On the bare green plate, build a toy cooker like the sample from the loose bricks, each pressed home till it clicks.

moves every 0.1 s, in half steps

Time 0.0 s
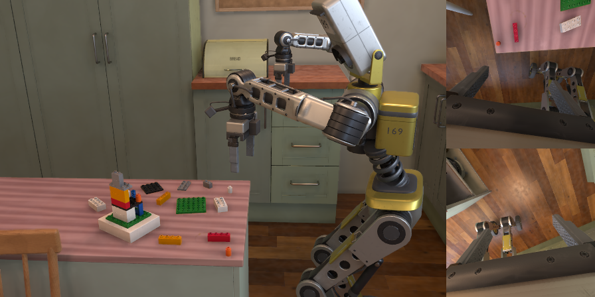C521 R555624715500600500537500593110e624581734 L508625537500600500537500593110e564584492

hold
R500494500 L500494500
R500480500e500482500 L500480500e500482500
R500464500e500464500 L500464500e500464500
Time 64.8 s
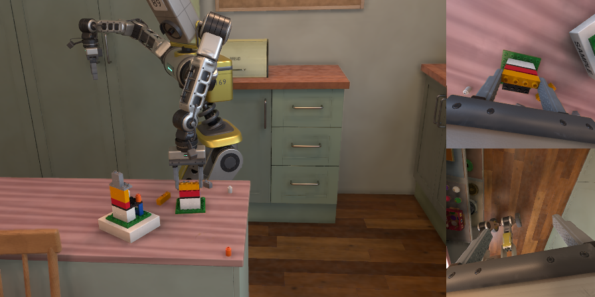C521 R353610757500600500468500595110e393567816 L467662581500600500400500496062e492544605

L500496500
L499498498
hold
hold
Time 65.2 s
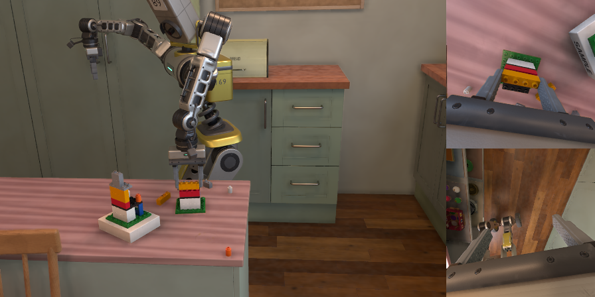C521 R353610757500600500468500595110e393567816 L467662581500600500400500496062e492544605

L500506500
L500510500
hold
hold
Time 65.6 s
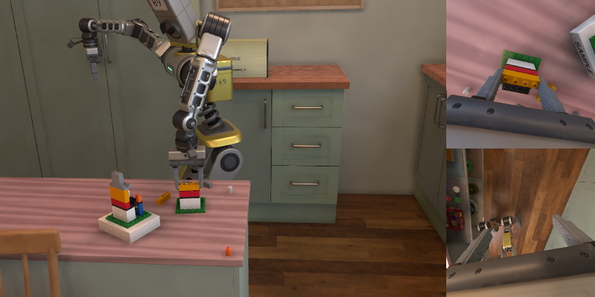C521 R353610757500600500468500595110e393567816 L467663581500600500400500496062e491544604

L500518500
L500528500
L500524500
L500526500
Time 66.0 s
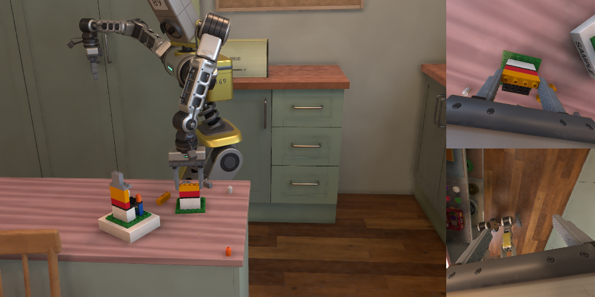C521 R353610758500600500468500595110e393567816 L467664581500600500400500496062e491545603

hold
hold
L500514500
L500504500e494496501
L500502500
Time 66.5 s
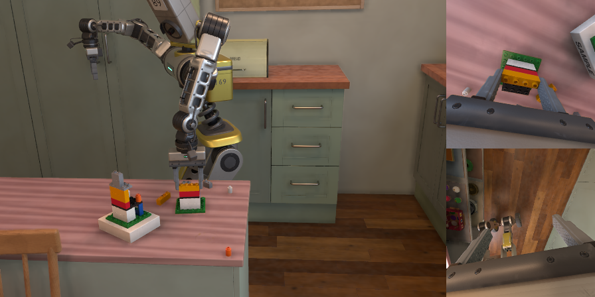C521 R353610757500600500468500595110e393567816 L467664581500600500400500496062e491544604

L500502500500500500510
L500502500500500500509
hold
hold
L500498500
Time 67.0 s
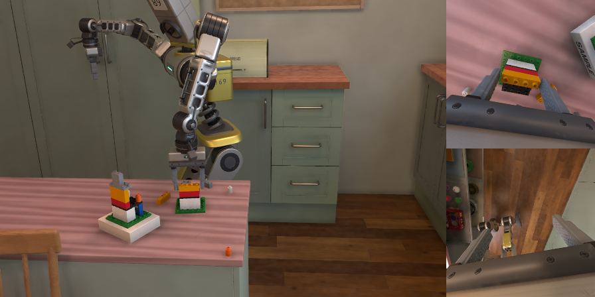C521 R353610757500600500468500595110e393567816 L467664581500600500400500496071e490544604

L500484500
L501470497500502500497
L501464482500506500500
L502466462500510500492
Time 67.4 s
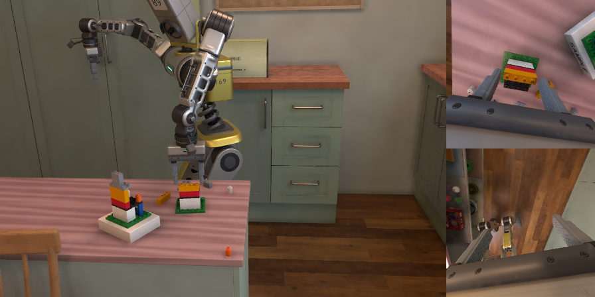C521 R353610757500600500468500595110e393567816 L467658579500600500400500498068e494542607

L508476430500518500500
L514486410500524500490
L518496401500530500500
L524500403500532500492e516552468
